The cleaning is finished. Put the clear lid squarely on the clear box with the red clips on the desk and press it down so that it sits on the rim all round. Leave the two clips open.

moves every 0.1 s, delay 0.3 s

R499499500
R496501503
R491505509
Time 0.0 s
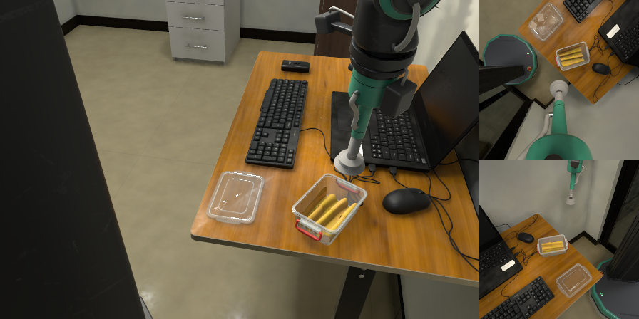C540 R541595361502599515578489562040e486469340

R482511518
R474517528
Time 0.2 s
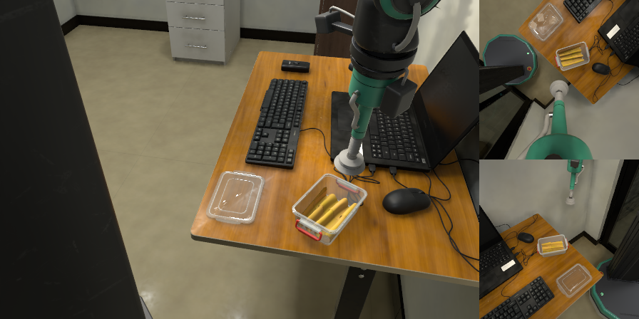C540 R541595361502599515578489562040e486469340

R468521534
R468523535
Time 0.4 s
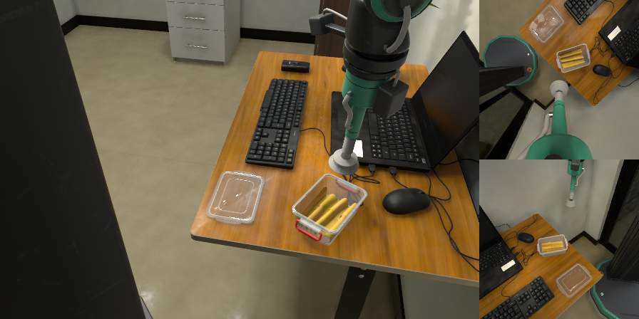C540 R538597364502599515578489562040e486469341

R468524534
R469525533499500500500
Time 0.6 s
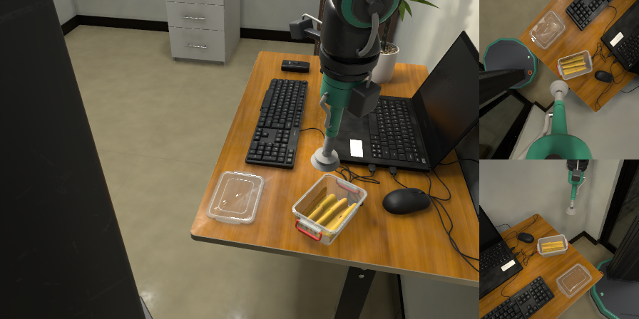C540 R532601371502599514578489562040e485470345

R469528532498500500500
R470529532497500500500
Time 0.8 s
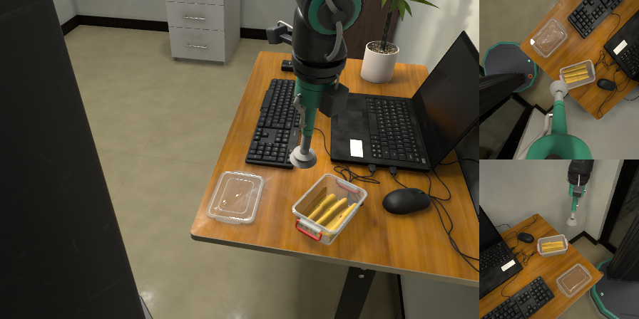C540 R525606379502599514578490562040e484472350

R471530531497500500500
R473532530497500500500
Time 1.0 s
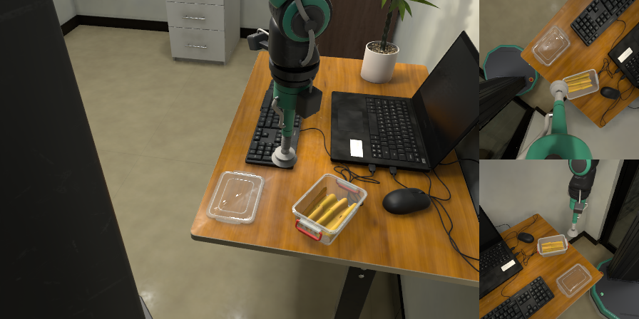C540 R518612386502599513578491562040e482475356

R474536527497500501500
R477538525497500501500
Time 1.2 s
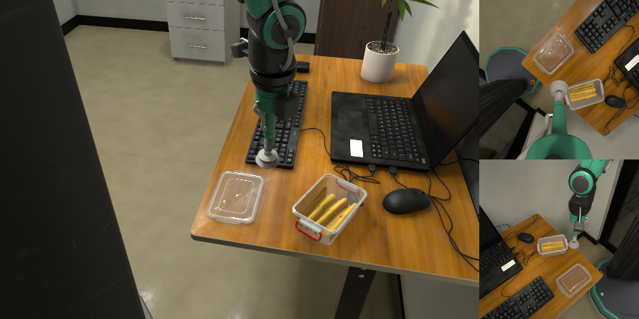C540 R513618391502599511578492562040e481480363

R481539519497500500500
R487538513497500500500
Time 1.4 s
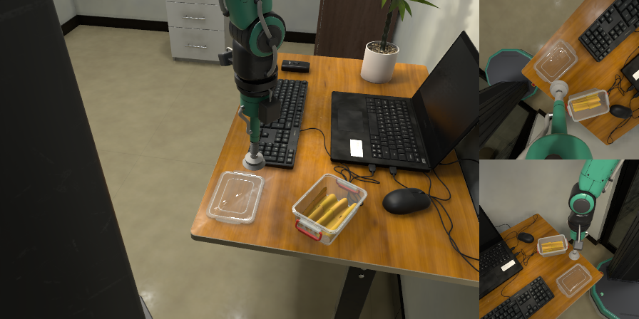C540 R506627399501600507578495562040e479486370

R492530507497500500500
R496519503
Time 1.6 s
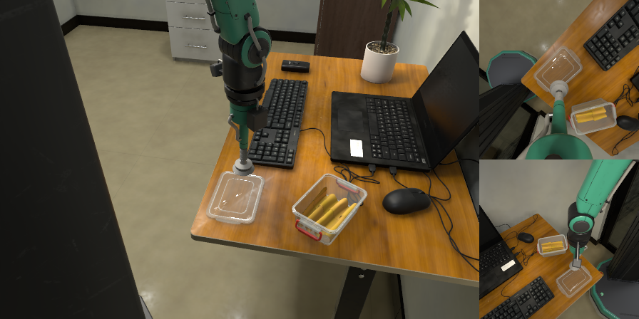C540 R502634404500600505578497562040e477494376

R499509500500500500500
R499503499500500500500
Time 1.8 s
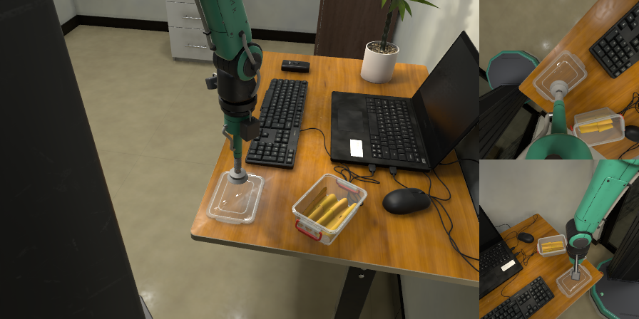C540 R499644407500600501578499562040e475503380

hold
hold
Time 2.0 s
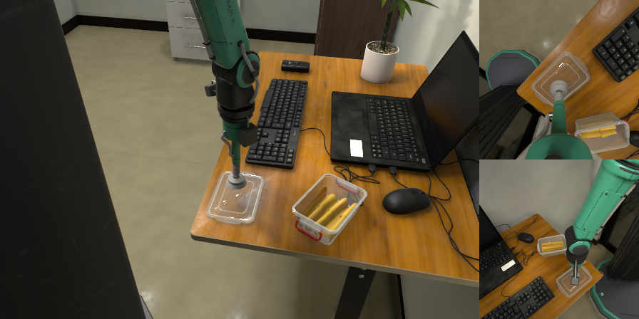C540 R498648408500600500578500562040e474508382

hold
hold
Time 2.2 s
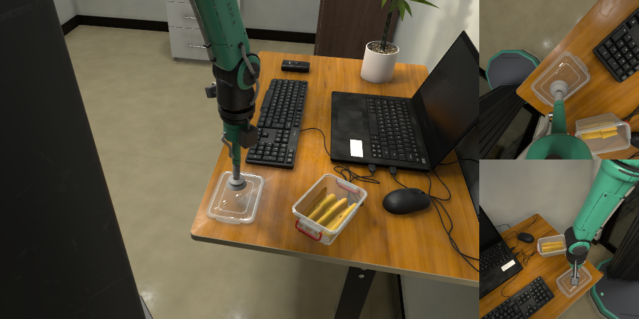C540 R498648408500600500578500562040e475509382

hold
R499498500
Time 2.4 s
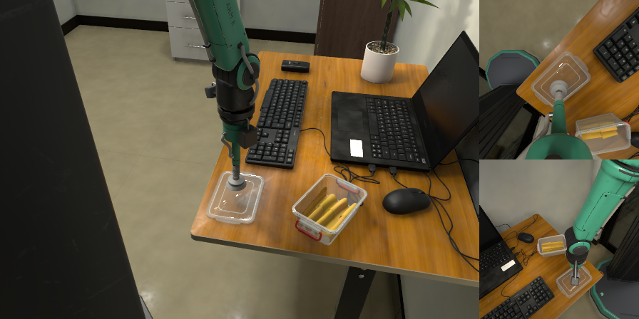C540 R498648408500600500578500562040e474509382

hold
hold
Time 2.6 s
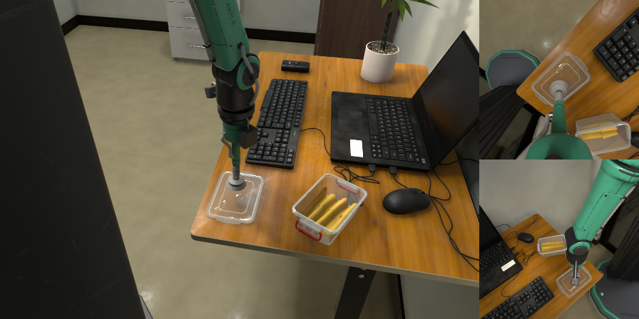C540 R498648408500600500578500562040e474509382

R499501499
R499509499
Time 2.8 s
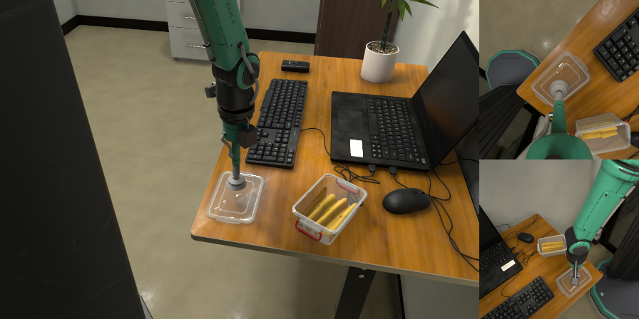C540 R498648408500600500578500562040e474508382

R499518499
R498521500
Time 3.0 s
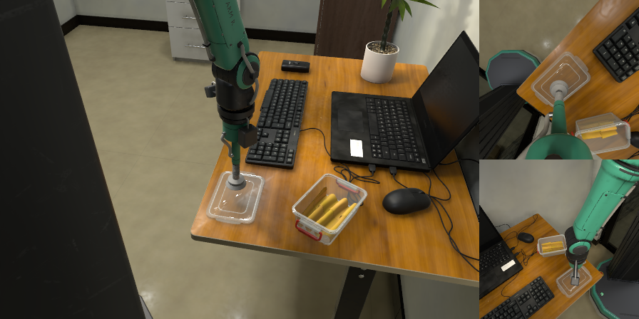C540 R498648408500600500578500562040e474508382

R499519500
R499514500
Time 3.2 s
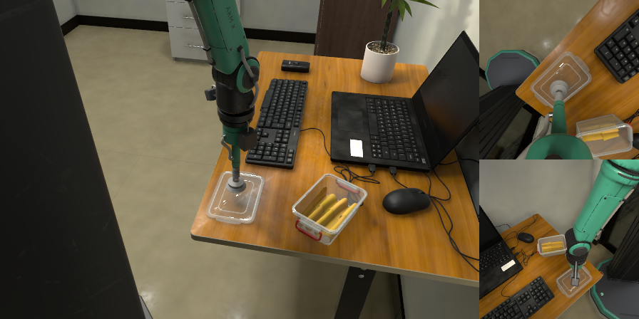C540 R498650407500600500578500562040e474510382

R499509499
hold
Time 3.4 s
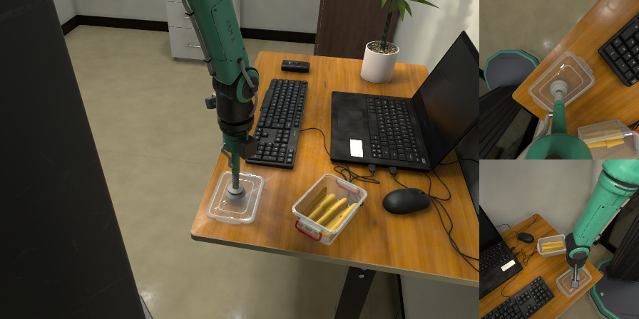C540 R498654407500600500578500562040e474515382

hold
R499500499500500500460
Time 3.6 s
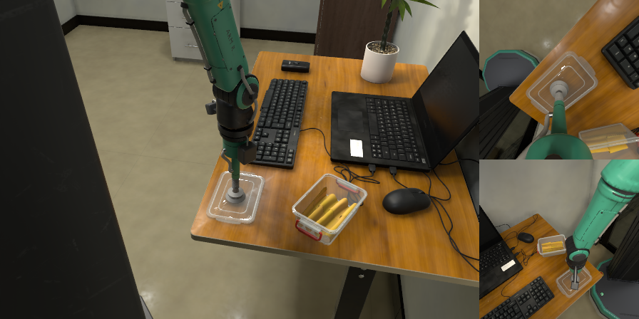C540 R498658408500600500578500562040e474518382

hold
hold
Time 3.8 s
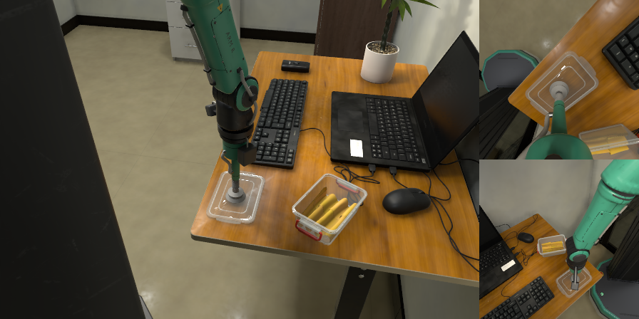C540 R498659408500600500578500562040e474519381

hold
hold
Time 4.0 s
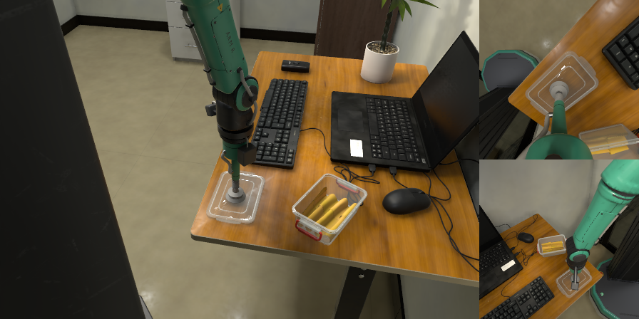C540 R498659408500600500578500562040e474519381

hold
hold
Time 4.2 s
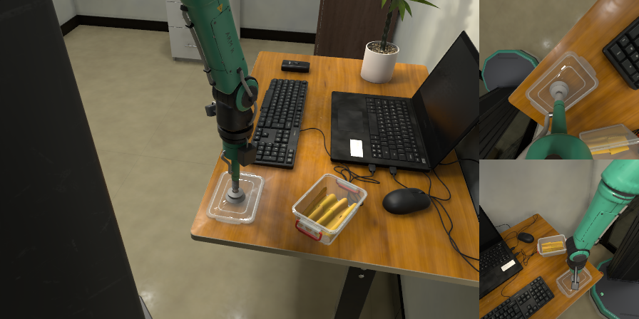C540 R498659407500600500578500562000e474519381

hold
hold
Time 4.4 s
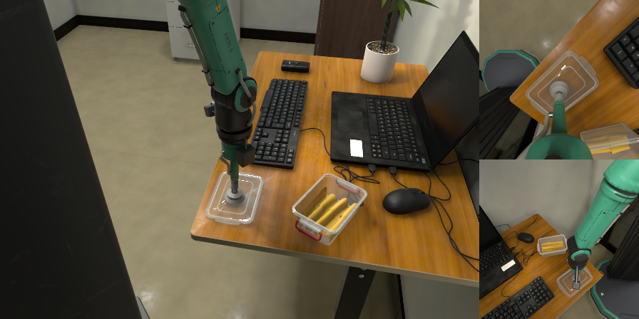C540 R497659407500600500578500562000e474520381

R501501502
R502502503
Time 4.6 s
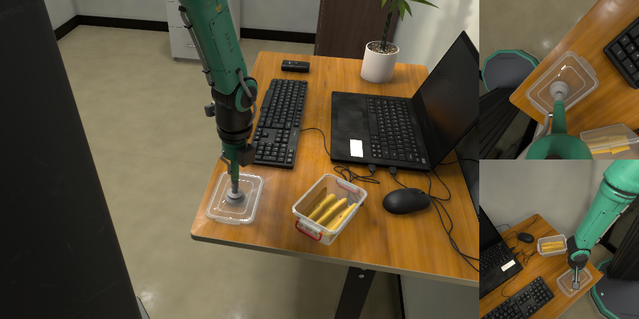C540 R498659407500600500578500562000e474520381

hold
hold
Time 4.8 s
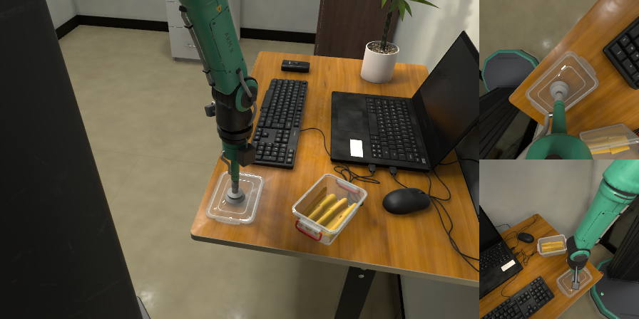C540 R498659407500600500578500562000e474520381

R500500502
R501494502
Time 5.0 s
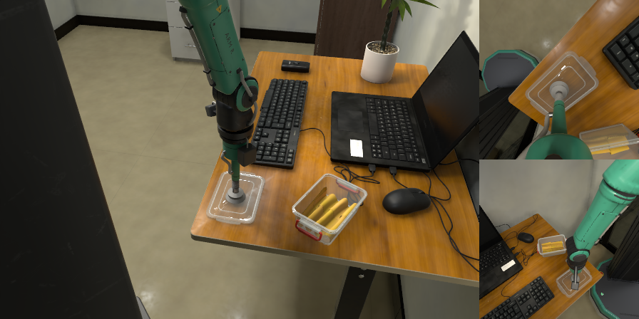C540 R498659407500600500578500562000e474520382

R504485501
R513471497500502500500
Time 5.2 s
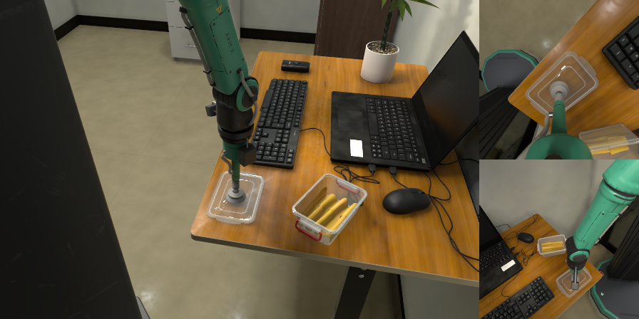C540 R498659407500600500578500562000e474520382

R522463493499505500500
R533465490499508501500
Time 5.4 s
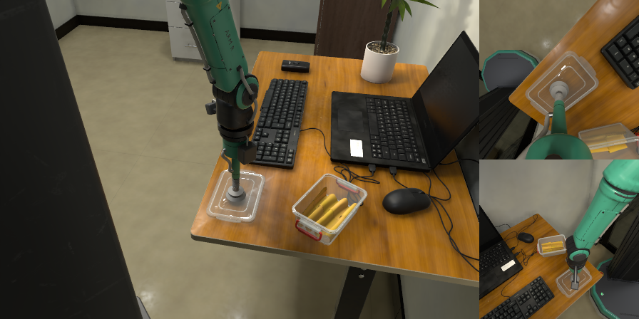C540 R498658408500600500578500562000e474519382

R541473487499511501500
R546482486499512500500
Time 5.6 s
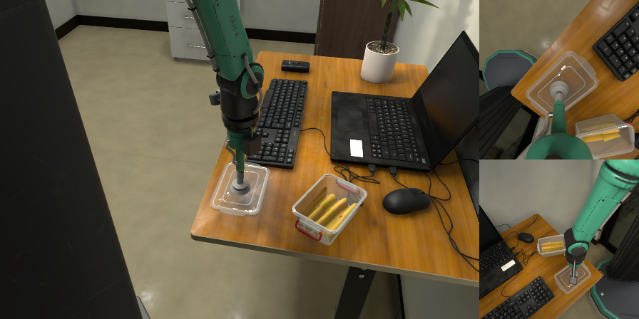C540 R502649406501600501580499560000e476513381

R549488486500512500500
R549495485500512500500
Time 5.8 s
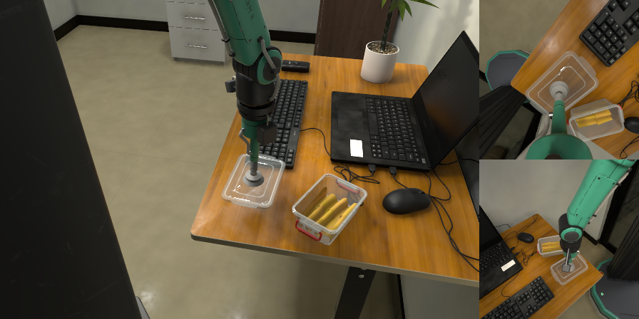C540 R507643405500600500582499557000e479507378

R548499485499512499500
R542504487499513499500
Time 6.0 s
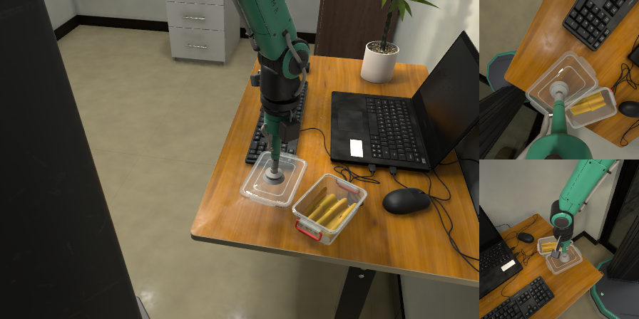C540 R518639401500600500587500549000e483506373

R535507490500512499500
R524507493500509499500
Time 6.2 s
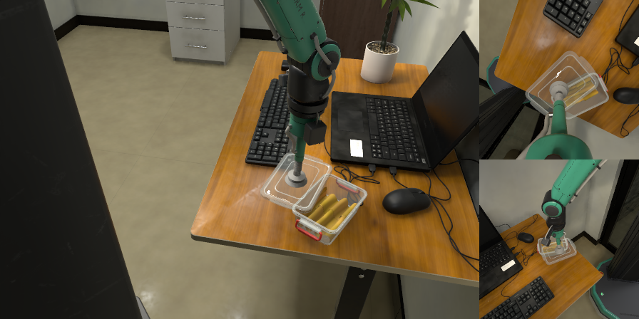C540 R531637397499600501592500538000e487509369

R515505497500506499500
R507503499
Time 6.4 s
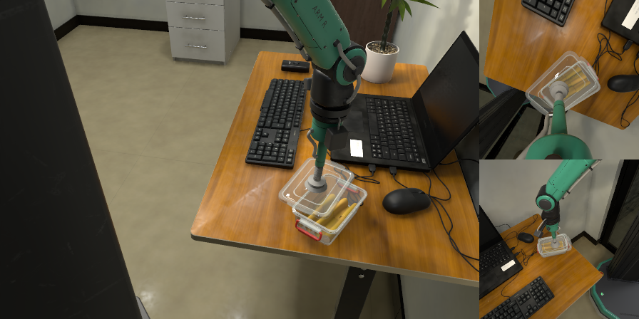C540 R540638394500600500596500529000e490515365

R502502501
hold
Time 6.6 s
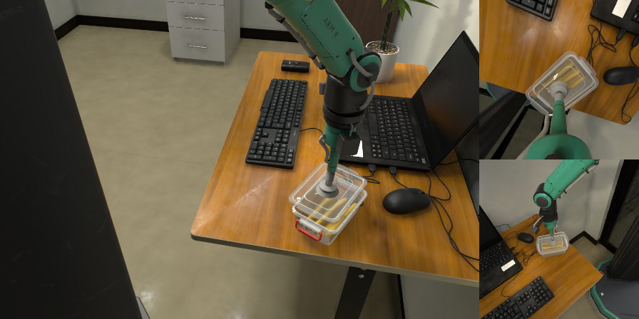C540 R544639392500600500597500523000e491520363

hold
R501503501
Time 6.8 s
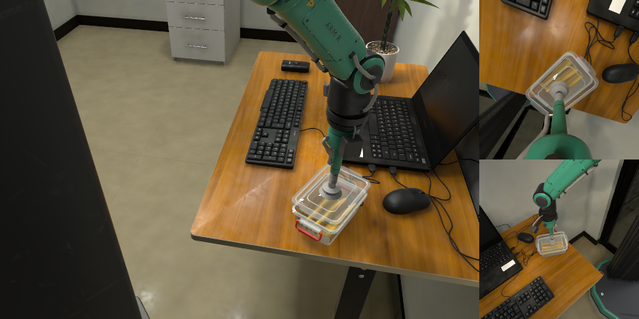C540 R545640392500600500598499521000e491522362

R501505501
R500507501500501500500
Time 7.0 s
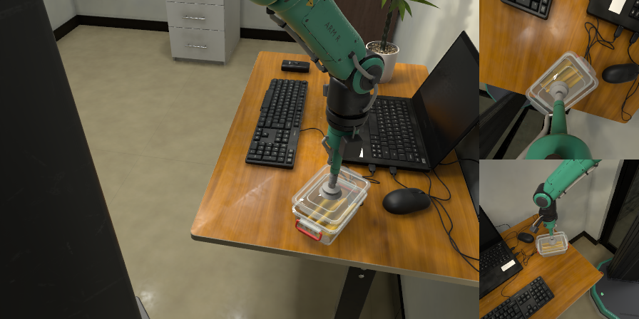C540 R545640392501600500598499521000e491522362

R500507502
R500507502
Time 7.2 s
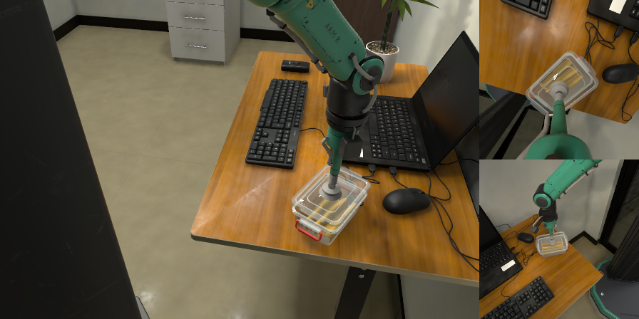C540 R545641392501600500598499522000e491523362

R501506501
R500506501
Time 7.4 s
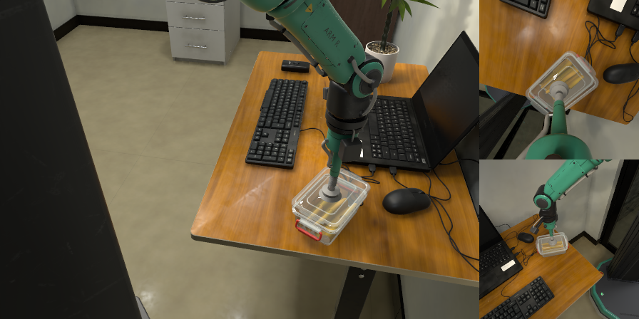C540 R545642392501600500598499521000e491524362

R501504501
R501504502
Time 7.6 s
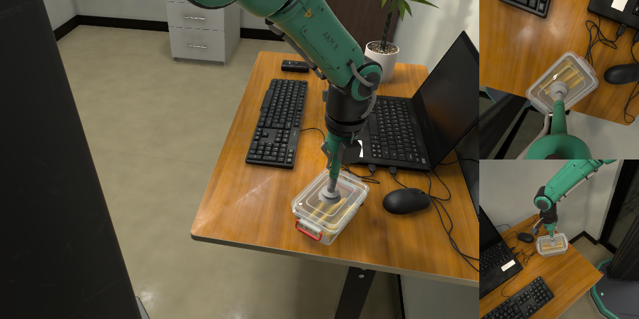C540 R545643392501600500598499521000e491526362

R501505502
R500506502
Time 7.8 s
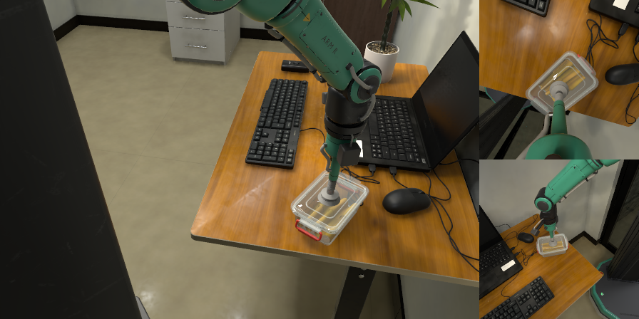C540 R545644392501600500598499521000e491527362

R500508502
R500509501
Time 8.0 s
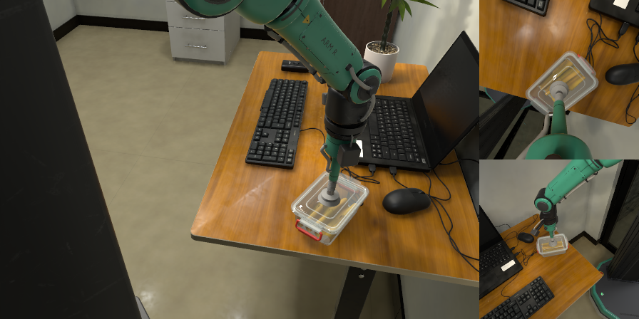C540 R545644392501600500598499521000e490528362

R500509501
R500509501
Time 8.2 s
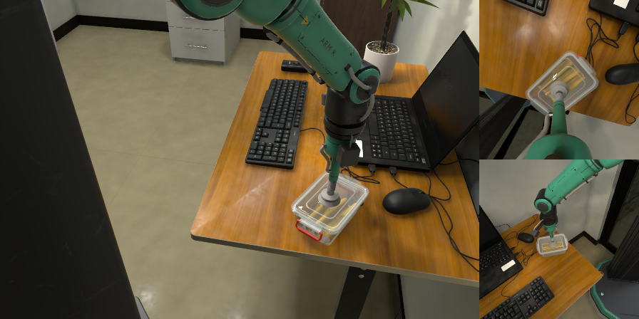C540 R545645392501600499598499520000e490529362

hold
R499509501
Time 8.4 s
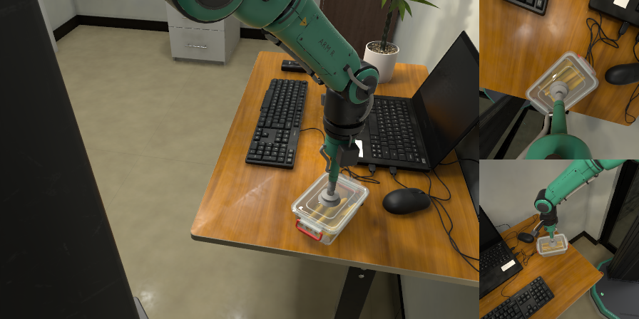C540 R545645392502600499598498520000e490529362

hold
R499508501
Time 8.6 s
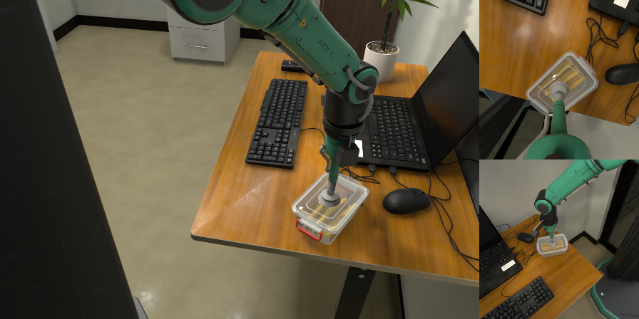C540 R545645392502600499598498520000e490530362

R499505500
R499501500
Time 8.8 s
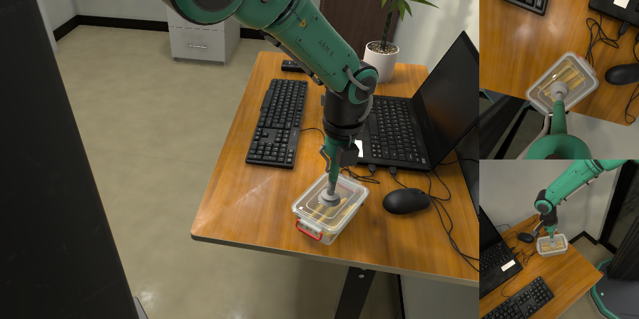C540 R545645392502600499598498520000e490530362

R499497500
R500493500
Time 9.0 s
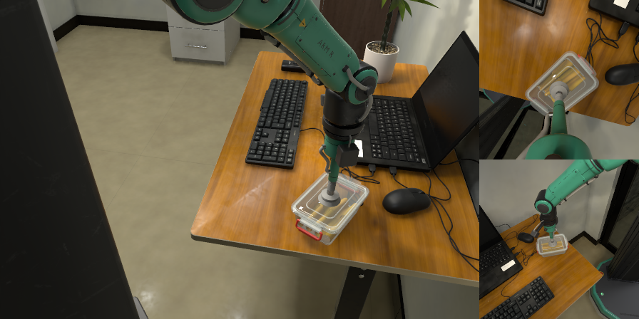C540 R545645392502600499598498520000e490530362

R501491501
R501493501
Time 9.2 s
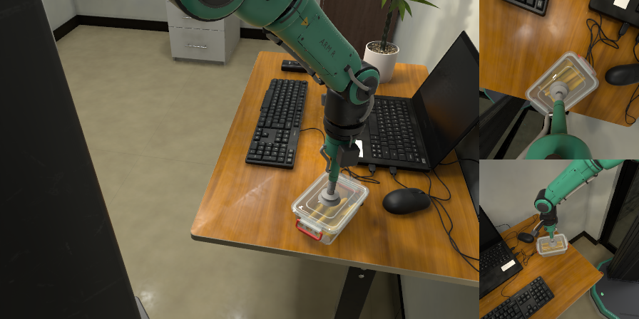C540 R545645392501600500598499521000e490529362

R501497501
R501500501
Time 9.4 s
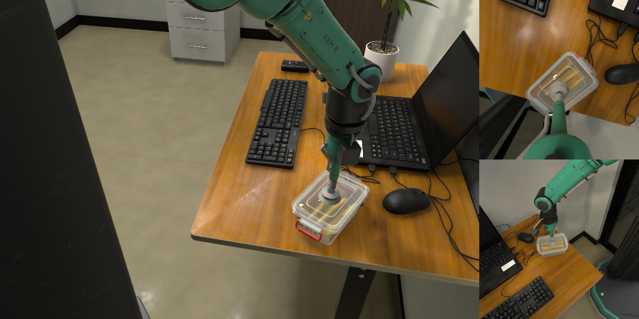C540 R545643392501600501598499521000e491526362

R501502501
R501503501
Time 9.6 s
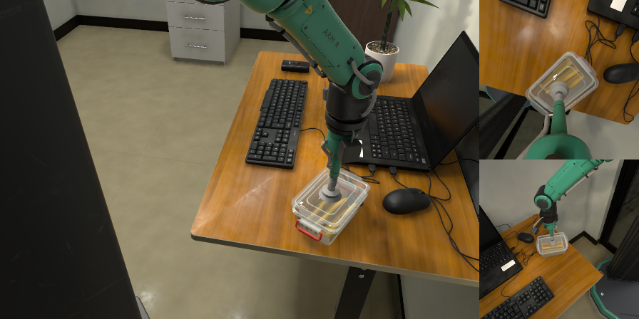C540 R545642391501600501598499521000e491524362

hold
hold
